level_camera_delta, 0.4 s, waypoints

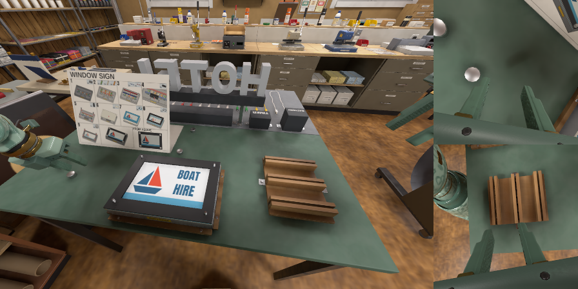R 365 175 218, -44 90 1, 0 -1 100, 35. L -478 388 303, 13 95 29, 96 -19 22, 46. Base. Head 0 44. Camera 450, 0 70 72, 100 0 0

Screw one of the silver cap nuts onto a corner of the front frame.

R500500500 L462462487470540522500 B500500500
